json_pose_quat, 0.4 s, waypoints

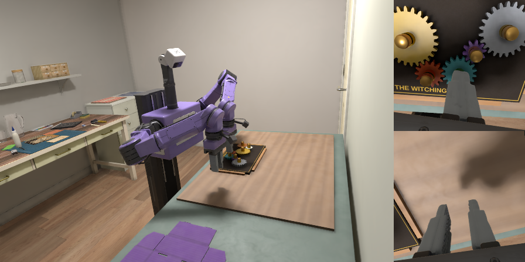R 504 -289 899, 0 0 -100, 2 -100 0, 27. L 432 -56 869, 1 0 -100, 5 -100 0, 0. Base. Camera 1012 -1064 1356, -58 76 -31, 81 57 -11
{"right": {"position": [0.504, -0.289, 0.899], "rotation": [0.000, -1.000, -0.010, 0.001], "gripper": 0.027}, "left": {"position": [0.432, -0.056, 0.869], "rotation": [0.002, 1.000, 0.026, 0.003], "gripper": 0.000}, "base": [0.000, 0.000, 0.000]}

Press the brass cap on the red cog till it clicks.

{"right": {"position": [0.503, -0.288, 0.900]}, "left": {"position": [0.419, -0.015, 0.872], "rotation": [0.001, 1.000, 0.026, 0.001]}}
